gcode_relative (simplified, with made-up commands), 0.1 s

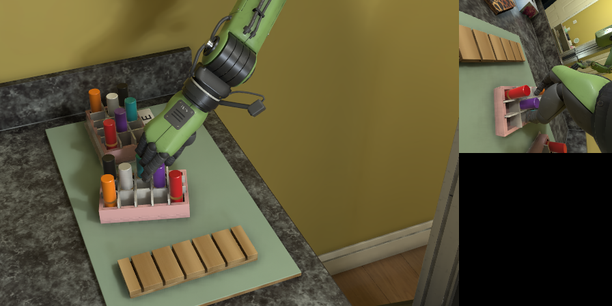R 335 -511 84, 1 -41 -91, 100 -5 4, 26, tips 15 19 124, 15 75 126, 6 44 74, -10 41 66. Base. Camera 1030 86 814, -66 -43 -61, -55 84 0

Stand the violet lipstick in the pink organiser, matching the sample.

G91 G1 X0.0 Y-0.3 Z2.8
